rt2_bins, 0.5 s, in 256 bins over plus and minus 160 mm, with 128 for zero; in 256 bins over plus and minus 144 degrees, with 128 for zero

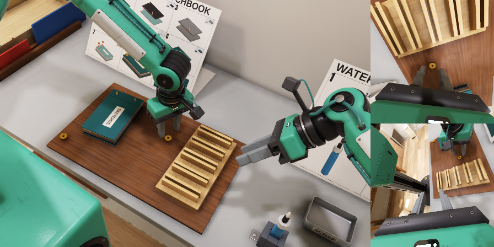R 465 -223 215, -39 62 -68, 91 15 -39, 36. L 532 11 60, 0 0 -100, -92 39 0, 36. Base. Camera 44 -311 771, 57 32 -76, 56 -83 7

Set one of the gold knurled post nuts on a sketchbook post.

0 128 128 128 128 128 128 171 128 128 125 128 128 133 171 128 128 128
